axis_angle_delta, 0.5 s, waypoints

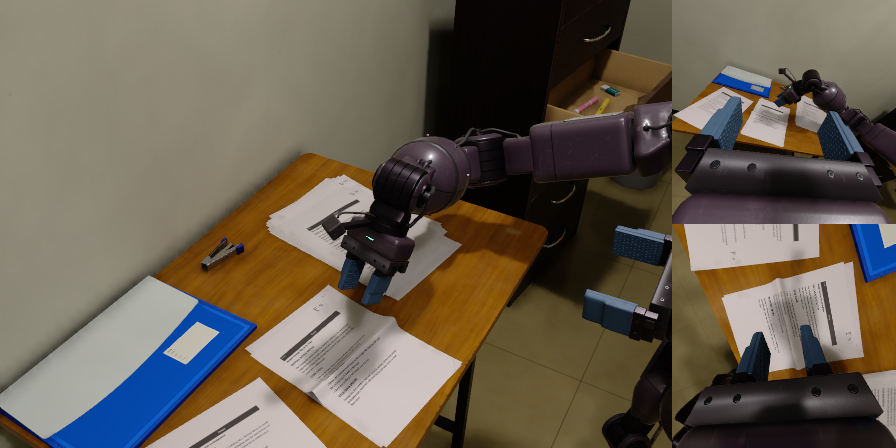R 854 -150 917, 43 27 -86, 53 -85 0, 40. L 648 137 1148, 69 -72 -7, -71 -69 15, 94. Camera 1065 647 1674, -17 -78 -61, -97 23 -2

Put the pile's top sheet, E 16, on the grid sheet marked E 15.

right position: -0.3 -0.2 0.7; rotation: 0.33 0.94 -0.05 0.2
left position: 0.0 0.0 0.0
